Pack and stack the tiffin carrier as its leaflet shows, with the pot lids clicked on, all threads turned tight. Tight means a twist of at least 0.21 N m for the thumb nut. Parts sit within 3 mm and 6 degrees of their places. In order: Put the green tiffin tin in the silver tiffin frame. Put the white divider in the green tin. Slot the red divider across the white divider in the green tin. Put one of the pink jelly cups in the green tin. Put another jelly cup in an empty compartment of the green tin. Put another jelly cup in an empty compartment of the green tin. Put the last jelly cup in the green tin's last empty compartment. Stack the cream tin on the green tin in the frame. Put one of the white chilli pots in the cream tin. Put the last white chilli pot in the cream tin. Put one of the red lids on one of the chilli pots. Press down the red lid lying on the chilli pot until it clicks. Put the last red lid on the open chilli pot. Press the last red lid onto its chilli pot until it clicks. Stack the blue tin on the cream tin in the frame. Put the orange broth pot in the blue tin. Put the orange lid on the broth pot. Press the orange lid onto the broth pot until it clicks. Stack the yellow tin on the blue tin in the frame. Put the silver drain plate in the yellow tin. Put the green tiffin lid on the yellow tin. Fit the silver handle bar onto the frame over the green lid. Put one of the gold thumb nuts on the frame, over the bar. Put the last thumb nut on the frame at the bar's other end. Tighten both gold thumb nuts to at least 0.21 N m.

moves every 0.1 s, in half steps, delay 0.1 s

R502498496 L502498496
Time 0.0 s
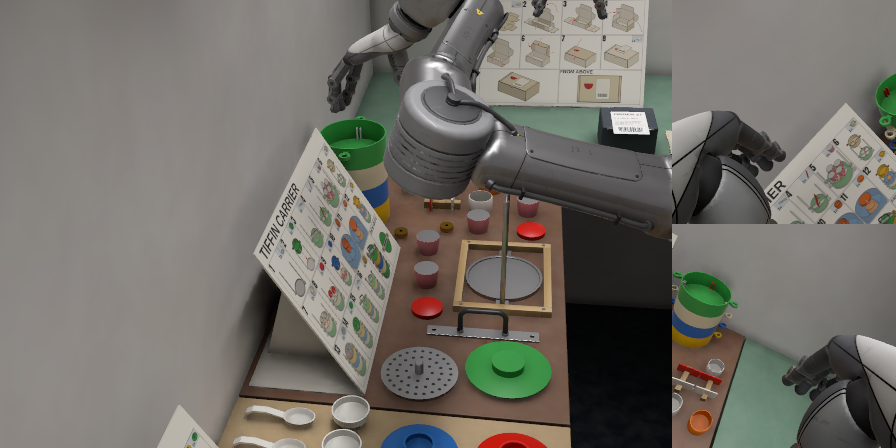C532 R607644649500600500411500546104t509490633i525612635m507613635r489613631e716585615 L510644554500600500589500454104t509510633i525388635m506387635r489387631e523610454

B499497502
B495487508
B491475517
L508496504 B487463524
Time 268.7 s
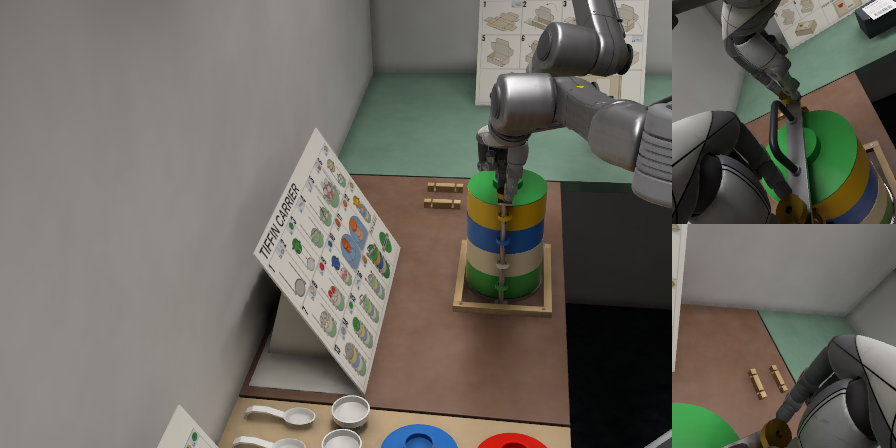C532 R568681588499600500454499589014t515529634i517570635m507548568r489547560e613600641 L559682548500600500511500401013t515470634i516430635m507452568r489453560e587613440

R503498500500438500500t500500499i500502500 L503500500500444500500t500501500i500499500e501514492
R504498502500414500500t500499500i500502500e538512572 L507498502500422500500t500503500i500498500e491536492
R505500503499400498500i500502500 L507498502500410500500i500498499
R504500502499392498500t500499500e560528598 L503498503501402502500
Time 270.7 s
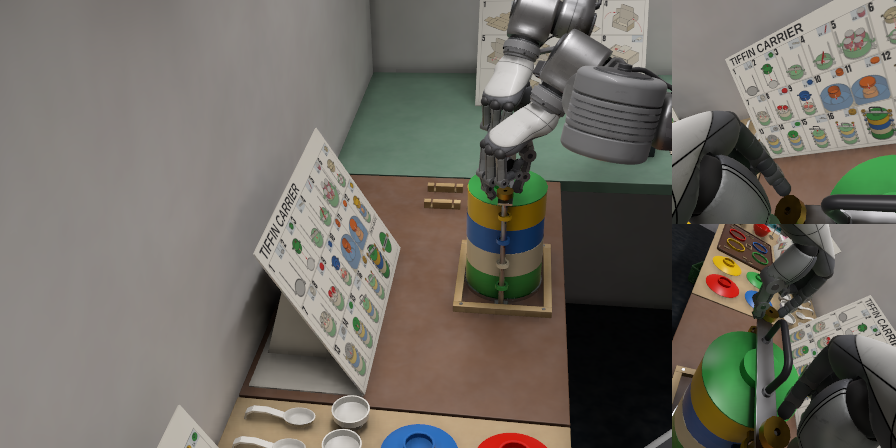C532 R568681588500600500439500421014t515529634i516573635m507546580r489544571e638598670 L559681548500600500594500535015t515472635i517429636m507453580r489456571e576613469

R503500497t500500499i500495500 L502500499t500497499i500503499
R502502496 Lt501488497i502512496m500500499r500500498
Rt501508498i501494498m500501500 Lt502479493i503521492m500500496r500500497
Rt502519495i502486495m500500497r500500497 Lt502473491i504525490r500500497
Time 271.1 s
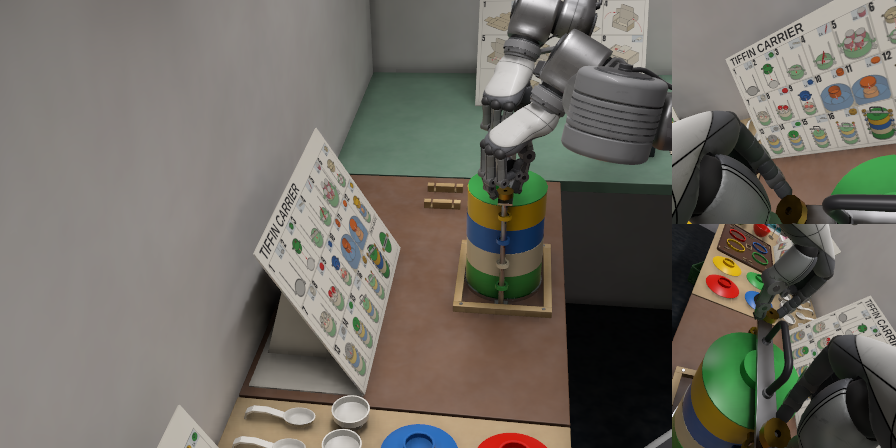C532 R568681588500600500439500421013t515529634i517570636m507546580r489544571e637598670 L559681548500600500594500535012t515470634i517431635m507453579r489456570e576613469

R503500500500510500500t503529491i503479492 L503500497500508500500t502478493i503520493r500500497
R504500499500536500500t503528491i503478492m500500496r500500497e499524514 L503500497500532500500t501487497i502512497m500500497r500500497
R503500497502560499500t503527491m500500497r500500497 L503500497500554500500t501487497m500500497r500500497
R503500497500574500500t502526491i504477491m500500497r500500497 L502500496500568500500t501484496i503515496m500500497r500500497e517512432
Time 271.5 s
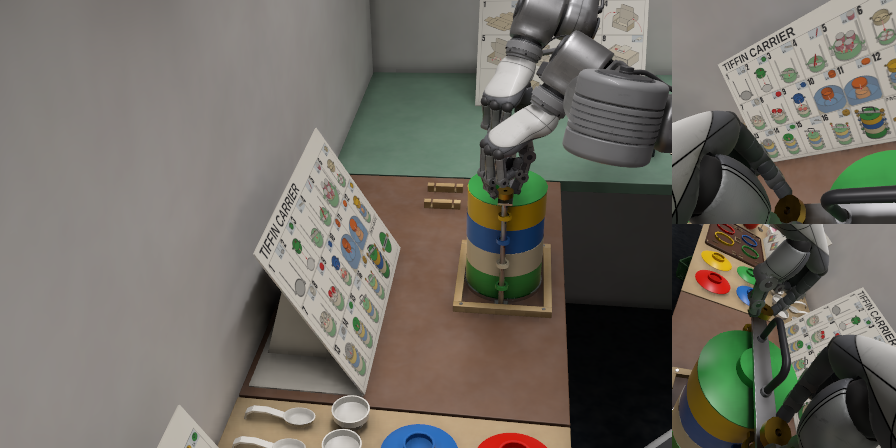C532 R569682588500600501426501433009t516533634i516569635m507547577r489544568e637601672 L559682548500600500598500520011t515470634i516431635m507453575r489456566e577614464

R503500497498590501500t502525491m500500497r500500497 L502500496500582500500t501482495i503519494m500500497r500499497
R502500496500604503500t502525491m500500497r500501497 L502500496502594499500t501479493i503521492m500500497r500499497e533514411
R502500496501608502500t502525491m500500497r500501497e435492437 L502500496502598499500t502477492i503523491m500500497r500499497
R502500496500608500500t502525491m500500497r500501497 L501500494503598500500t502475492i504524491m500500497r500499498
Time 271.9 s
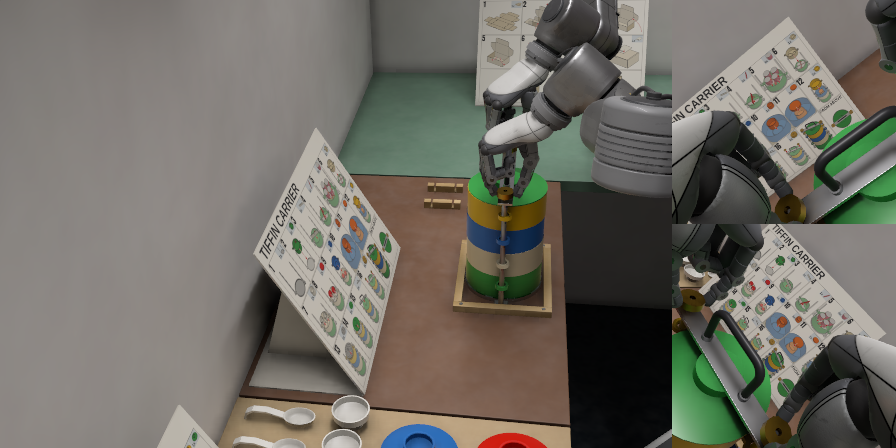C532 R569682588500600500400500495009t516533634i516569635m507547573r489544564e629604666 L560682548500600499591499459011t515469634i516432635m507453571r489455563e583616447

R500500497502608499500t502525491m500500497r500501497e431476404 L500500497503598500500t502476492m500499497
R500500497503606500500t502525491m500500497 L500500497503596500500t502476492r500499499
R502500499504600499500t502526491m500501498r500501499e444482404 L500500497503590497500t502476492m500499499r500499499
R502500499504592499500t502526491m500501498r500501499 L499500498502582499500t501476492
